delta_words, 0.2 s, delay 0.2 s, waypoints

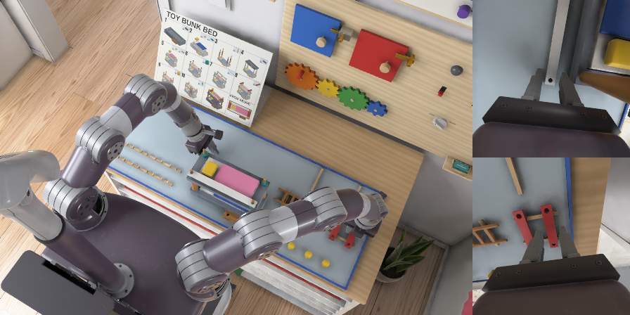R 369 1433 423, 0 100 0, 88 0 -47, 33. L -97 1454 699, 34 92 -19, -48 -1 -88, 34. Base. Camera 2188, -1 90 43, 100 1 0

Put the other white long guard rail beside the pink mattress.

R down 1 near 1 ccw 1 L down 8 tipaway 0 open 1 B500501500
